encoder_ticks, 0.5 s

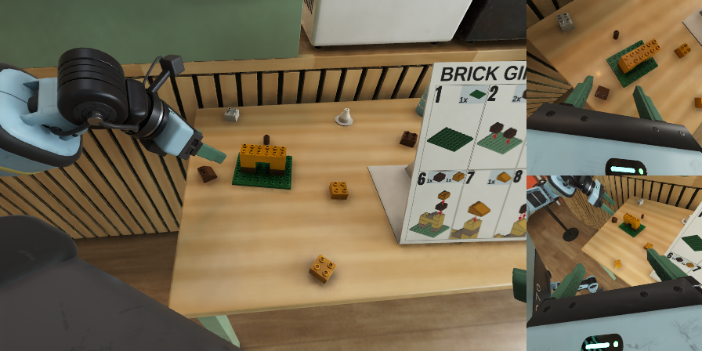R joints 87 38 -14 137 -82 90 8, 382 -114 275, 20 79 -57, 97 -25 -1, 110. L joints 68 67 -29 133 -116 77 30, 492 281 103, 55 -24 -80, -41 -91 0, 72. Torso joints 320. Base. Camera 212 33 436, 59 27 -76, 42 -91 0
3036,2478,1885,3609,1116,3073,2144,110,2827,2807,1723,3567,726,2926,2385,72,320,0,0,2048

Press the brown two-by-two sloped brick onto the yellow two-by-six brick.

3035,2479,1885,3608,1116,3073,2142,110,2828,2805,1722,3566,725,2927,2385,72,320,-14,52,2000
